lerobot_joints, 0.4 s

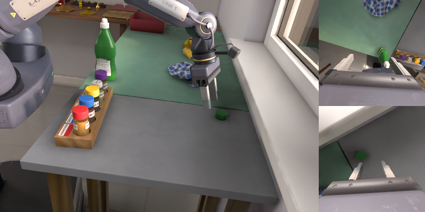R joints -12 61 -17 55 -21 54 49, 691 -213 869, 25 -19 -95, -58 -81 1, 54. L joints -19 18 3 80 -20 89 23, 451 157 1111, 0 0 -100, 0 -100 0, 110. Torso joints 477. Base. Camera 415 -882 1259, 15 84 -52, 99 -13 8
{"right_j1.pos": -12.3, "right_j2.pos": 60.5, "right_j3.pos": -17.2, "right_j4.pos": 55.2, "right_j5.pos": -20.6, "right_j6.pos": 54.0, "right_j7.pos": 48.6, "right_grip.pos": 49, "left_j1.pos": -18.6, "left_j2.pos": 18.4, "left_j3.pos": 2.9, "left_j4.pos": 80.3, "left_j5.pos": -19.6, "left_j6.pos": 88.9, "left_j7.pos": 23.1, "left_grip.pos": 100, "t1.pos": 476.6, "forward.pos": 0.0, "left.pos": 0.0, "turn_left.pos": 0.0}

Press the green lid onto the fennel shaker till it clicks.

{"right_j1.pos": -8.0, "right_j2.pos": 71.9, "right_j3.pos": -13.8, "right_j4.pos": 35.2, "right_j5.pos": -19.3, "right_j6.pos": 60.2, "right_j7.pos": 40.5, "right_grip.pos": 49, "left_j1.pos": -18.6, "left_j2.pos": 18.3, "left_j3.pos": 2.9, "left_j4.pos": 80.4, "left_j5.pos": -19.6, "left_j6.pos": 89.0, "left_j7.pos": 23.1, "left_grip.pos": 100, "t1.pos": 476.6, "forward.pos": -0.1, "left.pos": 0.1, "turn_left.pos": 0.0}
